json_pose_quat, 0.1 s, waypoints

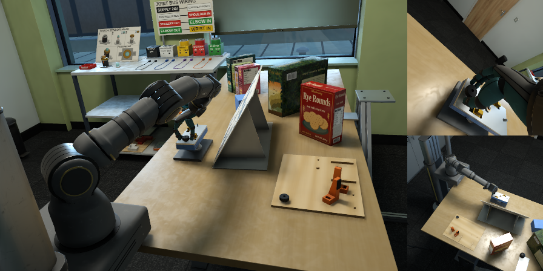R 572 -63 95, 0 0 -100, 10 99 0, 31, tips 13 17 105, 20 61 105, 6 61 105. Base. Camera -431 -480 586, 86 30 -41, 29 -95 -9
{"arm": {"position": [0.572, -0.063, 0.095], "rotation": [0.001, -0.053, -0.999, 0.002], "gripper": 0.031, "thumb": [0.013, 0.017, 0.105], "index": [0.020, 0.061, 0.105], "middle": [0.006, 0.061, 0.105]}, "base": [0.000, 0.000, 0.000]}

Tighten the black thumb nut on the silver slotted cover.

{"arm": {"rotation": [0.000, -0.068, -0.998, -0.002], "gripper": 0.021, "thumb": [0.013, 0.023, 0.105], "index": [0.020, 0.056, 0.105], "middle": [0.006, 0.057, 0.105]}}
